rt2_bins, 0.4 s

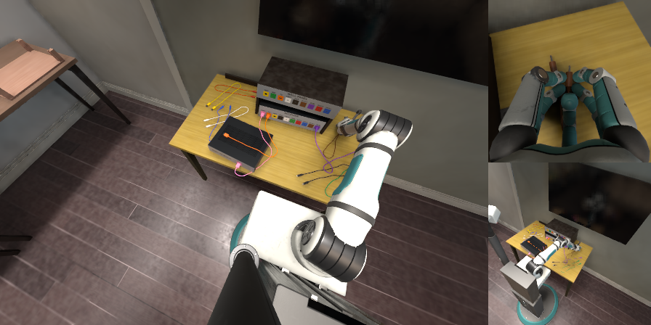R 850 -157 776, 69 -22 -69, -71 -39 -58, 20, tips 0 -22 146, 21 -7 147, 7 9 147, 12 -17 93, -14 -5 146. Base. Camera -1 209 1637, 39 16 -91, 37 -93 0

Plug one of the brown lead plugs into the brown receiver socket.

0 128 128 128 128 128 128 215 128 128 128 128 128 128 133 133 128 128 128 128 128 128 128 128 128 128
